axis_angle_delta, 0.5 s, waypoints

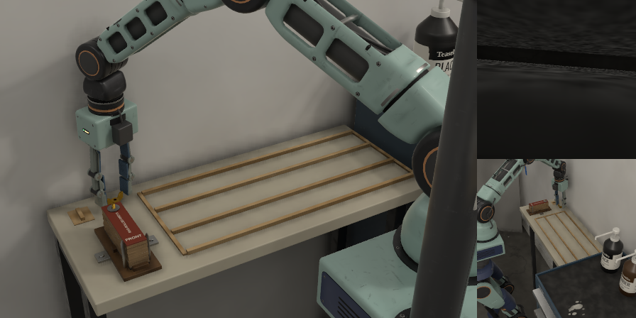R 598 289 33, 7 2 -100, 34 -94 0, 48. Base. Camera -452 579 738, 76 -41 -51, -48 -88 -1

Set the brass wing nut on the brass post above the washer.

position: 0.0 0.0 0.0; gripper: 2.8
base: 0.0 0.0 0.0
